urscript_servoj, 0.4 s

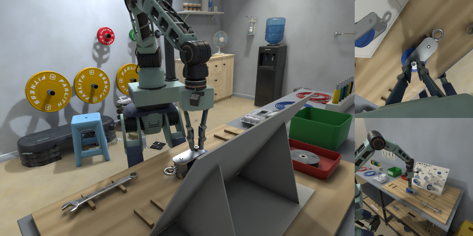R joints 22 42 34 95 -29 51 -147, 557 18 90, 0 0 -100, -16 -99 0, 16. Torso joints 343. Base. Camera 1168 -242 424, -89 29 -35, 32 95 -4
servoj([0.3873, 0.7405, 0.5931, 1.6629, -0.5078, 0.8928, -2.5701])
rq_move(225)
set_torso([0.343])
set_base([0.000, 0.000, 0.0000])

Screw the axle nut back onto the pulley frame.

servoj([0.2474, 0.6937, 0.3907, 1.6622, -0.3344, 0.8496, -1.8205])
rq_move(255)
set_base([0.000, 0.000, -0.0003])
